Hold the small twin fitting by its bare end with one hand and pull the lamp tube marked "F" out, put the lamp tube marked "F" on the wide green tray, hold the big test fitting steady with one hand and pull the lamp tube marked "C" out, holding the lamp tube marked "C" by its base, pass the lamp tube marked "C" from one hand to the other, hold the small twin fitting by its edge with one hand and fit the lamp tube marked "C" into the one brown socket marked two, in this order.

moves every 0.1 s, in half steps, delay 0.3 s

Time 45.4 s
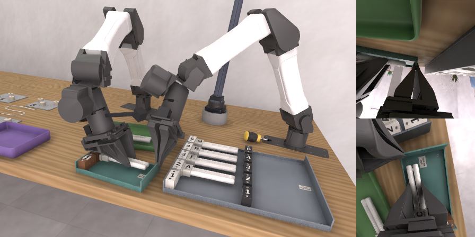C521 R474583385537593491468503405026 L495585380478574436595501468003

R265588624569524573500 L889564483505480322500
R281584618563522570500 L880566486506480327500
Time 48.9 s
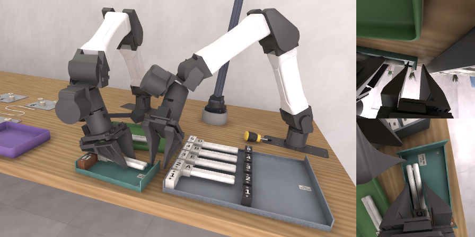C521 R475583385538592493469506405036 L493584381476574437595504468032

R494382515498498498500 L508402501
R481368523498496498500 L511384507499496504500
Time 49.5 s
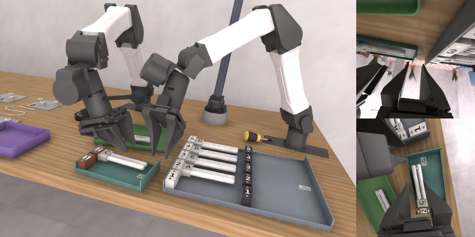C521 R474570386538592494469506405036 L494574381476574438595503468032

R468452519494498501500 L614452591499496496500
L613468583499496494500
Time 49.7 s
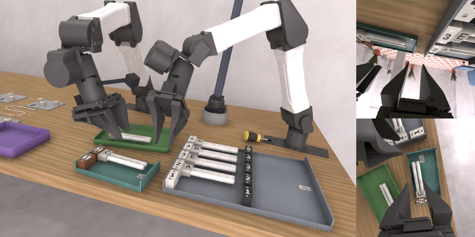C521 R470562387537592492469504405036 L496567383476574437595505469032

L591480560497496496500
L564490537497496496500
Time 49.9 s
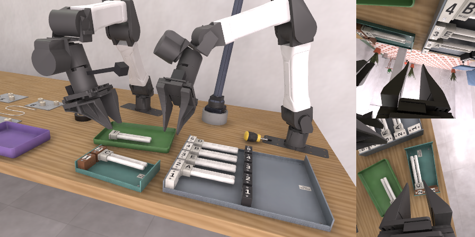C521 R465558388537592491467504406036 L501561390475573437595506469032

L539496519
R502474502
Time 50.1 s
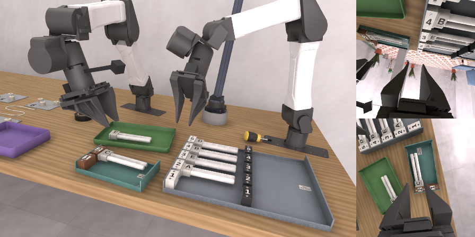C521 R464558389537592491468504405036 L509559396474574437595506468032

hold
hold
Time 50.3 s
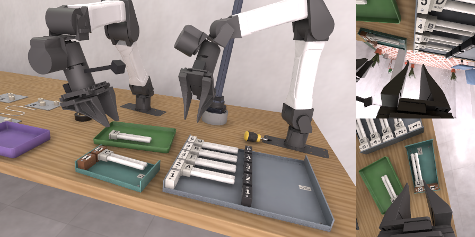C521 R464558389537592492468504405036 L513558399475574437595505468032

hold
hold
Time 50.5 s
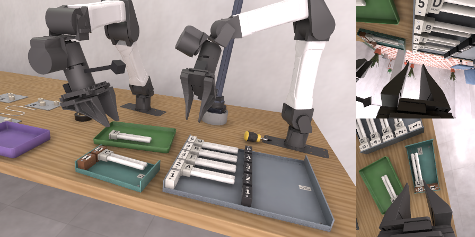C521 R464558389537592492468504405036 L514558400475574437595505469032

hold
hold
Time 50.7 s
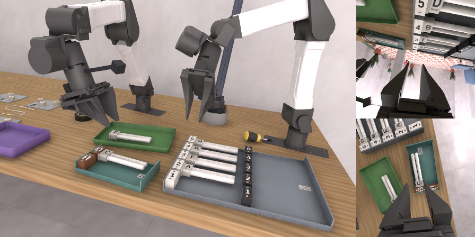C521 R464558389537592492468504405036 L514558400476574437595505469032

hold
hold
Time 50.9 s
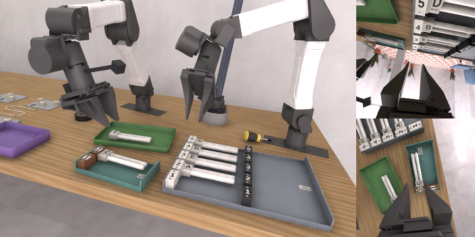C521 R464558389537592492468504405036 L514558400476574437595505469032

hold
hold
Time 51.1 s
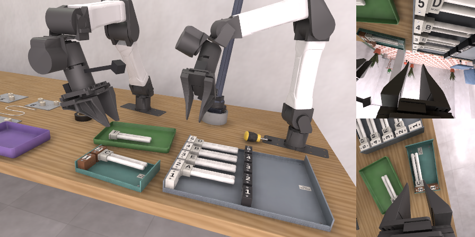C521 R464558389537592492468504405036 L514558400476574437595505469032

hold
hold
hold
hold
hold
hold
hold
hold
hold
hold
hold
hold
hold
hold
hold
hold
hold
hold
hold
hold
hold
hold
hold
hold
hold
hold
hold
hold
hold
hold
hold
hold
hold
hold
hold
hold
hold
hold
hold
hold
hold
hold
hold
hold
hold
hold
hold
hold
hold
hold
hold
hold
hold
hold
hold
hold
hold
hold
hold
hold
hold
hold
hold
hold
hold
hold
hold
hold
L512496500
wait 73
done
